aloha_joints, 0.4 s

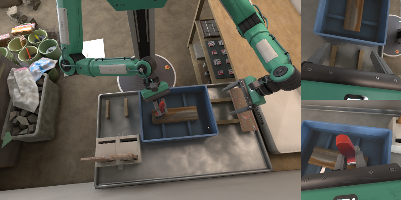R joints 41 15 -67 106 7 -76 53, 590 64 914, 70 27 -67, 36 -93 0, 19. L joints 27 44 -13 91 82 -99 110, 574 356 937, 1 -56 -83, -100 -1 0, 100. Torso joints 698. Base. Camera 815 12 1570, -40 0 -92, 7 100 -3
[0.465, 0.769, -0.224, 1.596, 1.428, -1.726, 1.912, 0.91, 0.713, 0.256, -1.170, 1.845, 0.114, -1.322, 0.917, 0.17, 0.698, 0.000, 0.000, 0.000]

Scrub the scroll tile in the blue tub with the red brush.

[0.467, 0.769, -0.225, 1.596, 1.427, -1.727, 1.913, 0.91, 0.738, 0.003, -1.202, 1.618, 0.031, -1.338, 0.936, 0.00, 0.697, 0.000, 0.000, -0.001]
